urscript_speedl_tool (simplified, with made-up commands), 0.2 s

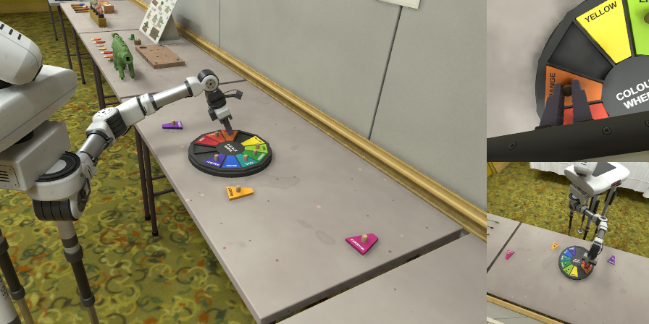R -27 667 1300, 35 93 13, 32 1 -95, 12. Base. Camera 715, 2 53 85, 100 -4 0

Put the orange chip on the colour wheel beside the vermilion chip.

speedl(in_tool([-0.001, 0.003, 0.012, 0.00, 0.00, 0.00]), a=5)
rq_move(254)
set_base([0.000, 0.000, 0.00])
